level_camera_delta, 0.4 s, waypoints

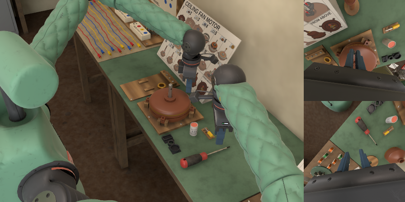R 196 764 736, 0 100 0, 6 0 100, 30. L 140 854 1081, -1 100 1, -18 1 -98, 8. Camera 963, 0 65 76, 100 1 0

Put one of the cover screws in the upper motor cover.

R500500500500500500500 L517518454500515500497
